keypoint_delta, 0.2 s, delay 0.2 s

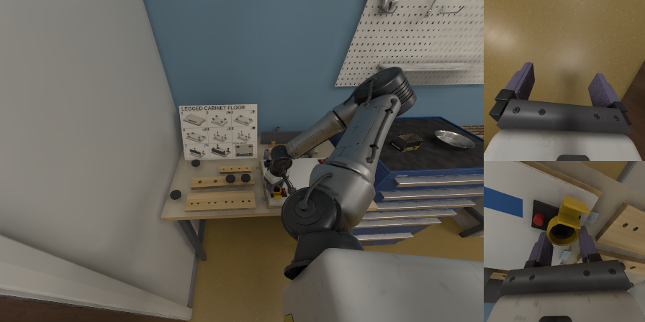R 146 584 441, 0 100 -1, -84 -1 -54, 45. L 51 1099 -448, 27 84 -46, -96 19 -23, 94. Base. Head -85 44. Camera 1491, 0 69 72, 100 0 0

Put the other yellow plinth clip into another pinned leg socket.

R500511500492501495509501506 L500500499 B500500500 E501500
